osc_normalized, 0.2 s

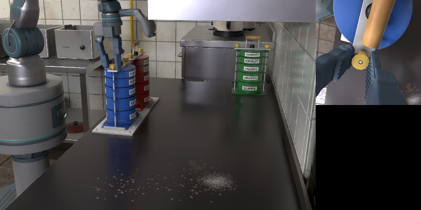R 471 -218 238, 7 0 -100, 99 -11 7, 23. Base. Camera 770 -1426 505, -12 94 -32, 99 13 0

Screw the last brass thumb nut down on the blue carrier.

[-0.013, -0.029, -0.001, 0.001, 0.007, -0.718, 0.70, 0.000, 0.000, 0.000]
